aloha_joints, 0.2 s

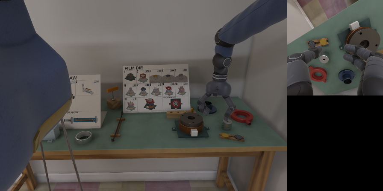R joints 93 75 -121 100 -62 -4 48, 599 -636 936, 0 0 -100, 40 92 0, 64, tips 0 -51 177, 15 35 164, -15 35 164. Torso joints 910. Base. Camera -254 -434 1410, 90 15 -41, 15 -99 -4
[1.618, 1.305, -2.117, 1.747, -1.076, -0.076, 0.833, 0.42, 0.000, -0.051, 0.177, 0.015, 0.035, 0.164, -0.015, 0.035, 0.164, 0.910, 0.000, 0.000, 0.000]

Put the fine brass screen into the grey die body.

[1.610, 1.324, -2.120, 1.729, -1.066, -0.079, 0.745, 0.30, 0.000, -0.038, 0.163, 0.015, 0.029, 0.160, -0.015, 0.029, 0.160, 0.910, 0.000, 0.000, 0.000]
